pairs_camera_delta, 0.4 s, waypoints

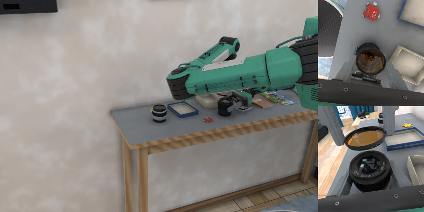R 306 0 1402, -85 46 -27, -46 -37 80, 69. L 297 -68 1368, -1 91 40, -54 -34 77, 59. Base. Camera 619, 1 -91 -41

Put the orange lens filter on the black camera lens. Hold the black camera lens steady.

R: position x=+1 y=+2 z=+2 rotation rx=+0.2 ry=+0.2 rz=-0.4 grip=-6 | L: position x=+14 y=+12 z=+10 rotation rx=+0.1 ry=-0.1 rz=-0.3 grip=-8 | base forward=+0 left=+0 turn_left=+0.0
